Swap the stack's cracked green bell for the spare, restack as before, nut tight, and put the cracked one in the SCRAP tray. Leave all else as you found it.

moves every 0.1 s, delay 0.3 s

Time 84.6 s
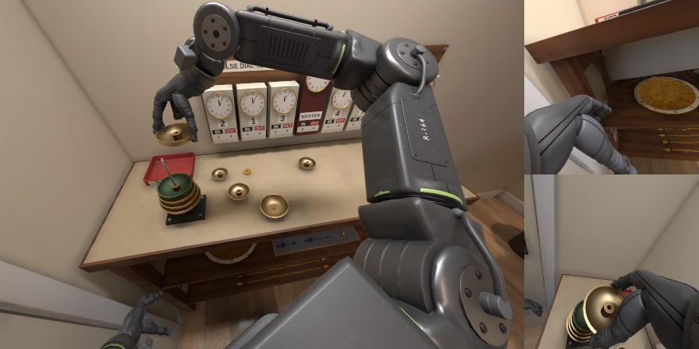C544 R460549332489595471406500535074t512497604i520585606m505581606r492535547l482535543e557523333 L434651269535590525560499420080t513510603i518411604m503411605r489410602l476412586e450620167 E467544

R565538511500508499500e559536477
R564538511500508499500
R564538511500509499500
R564538511500509499500
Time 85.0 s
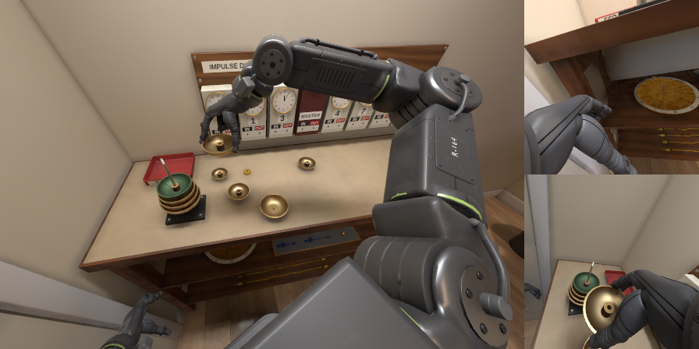C544 R480559336486595472410499544074t512497604i520585606m505581606r492535547l482535543e578532329 L434651269535590525560499420080t513510603i518411604m503411605r489410602l476412586e450620167 E467544

R564538511500509499500t502520501r500501499
R563538511500509499500
R563538511500509499500
R563538510500509499500
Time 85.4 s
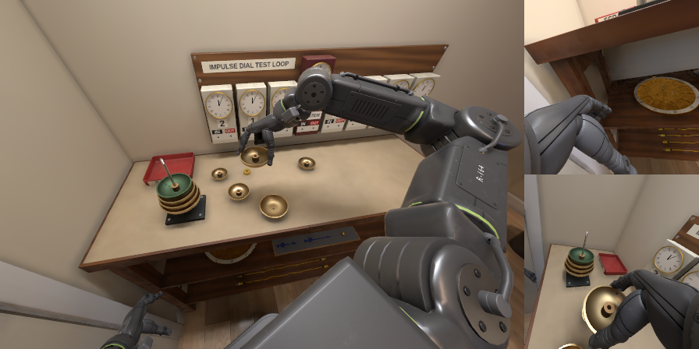C544 R500572340483595474415500553073t512497604i520585606m505581606r492535547l482535543e596544319 L434651270535590525560499420080t513510603i518411604m503411605r489410602l476412586e449620167 E467544

R563538510500509499500e528532450
R562538510500509499500e522530452
R559539510500508499500
R551541509501507499500
